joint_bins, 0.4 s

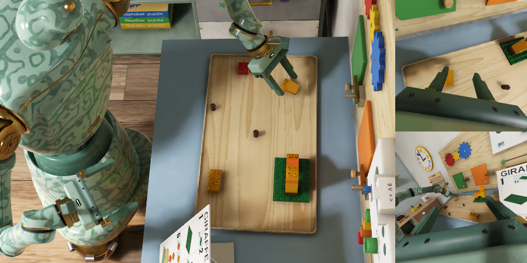R joints 18 30 20 142 -106 77 -38, 443 -178 978, 48 88 -7, 86 -48 -17, 110. L joints 89 75 -87 116 -145 59 34, 589 360 789, 62 -5 -78, -8 -100 0, 57. Torso joints 166. Base. Camera 1046 -554 2356, -33 37 -87, 84 53 -10

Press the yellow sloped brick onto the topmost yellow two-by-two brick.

128 128 128 128 128 128 128 255 118 137 127 133 106 134 156 133 128 128 128 128
